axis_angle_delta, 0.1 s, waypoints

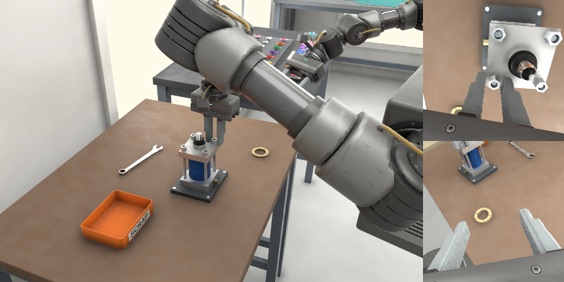R 513 -226 155, 22 84 -50, 97 -26 0, 66. L 529 93 131, 0 0 -100, 99 12 0, 21. Base. Camera -3 776 658, 53 -67 -53, -78 -62 0

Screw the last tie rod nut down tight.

right position: 0.0 0.0 0.0; rotation: -0.35 -0.63 0.69 0.8
left position: 0.0 0.0 0.0; rotation: 0.10 -0.06 -0.99 0.9; gripper: 0.0
base: 0.0 0.0 0.0
